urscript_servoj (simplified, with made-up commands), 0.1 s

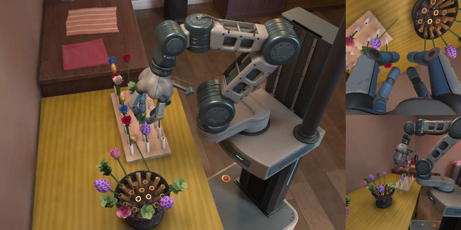R joints 2 30 -42 133 -14 72 -13, 425 -84 1104, 28 -8 -96, 96 -8 28, 27, tips 0 -24 158, 23 0 158, 0 23 157, -23 0 158. Torso joints 595. Base. Camera 771 571 1847, -39 -58 -71, -83 56 0
servoj([0.0399, 0.5166, -0.7298, 2.3276, -0.2438, 1.2497, -0.2193])
rq_move(212)
set_thumb([0.000, -0.024, 0.158])
set_index([0.023, 0.000, 0.158])
set_middle([0.000, 0.023, 0.157])
set_ring([-0.023, 0.000, 0.158])
set_torso([0.595])
set_base([0.000, 0.000, 0.0000])

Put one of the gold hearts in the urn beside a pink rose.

servoj([-0.0266, 0.5301, -0.7051, 2.4518, -0.0852, 1.1358, -0.4890])
rq_move(210)
set_index([0.024, 0.000, 0.158])
set_middle([0.000, 0.023, 0.158])
set_ring([-0.024, 0.000, 0.158])
